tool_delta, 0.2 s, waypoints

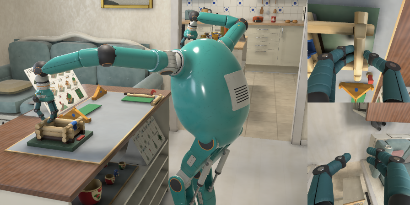R 226 383 2381, -14 95 27, -97 -19 17, 34, tips 0 -26 145, 12 25 147, -12 25 147. L -497 561 1532, 1 100 0, -96 1 29, 17, tips 0 18 145, 12 -16 146, -12 -16 146. Base. Camera 669, 0 30 95, 100 1 0

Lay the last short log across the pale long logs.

R500500500500500500501t500499500i500500500m500500500 L500500504499499500486t500490497i500507498m500507498 B500500500
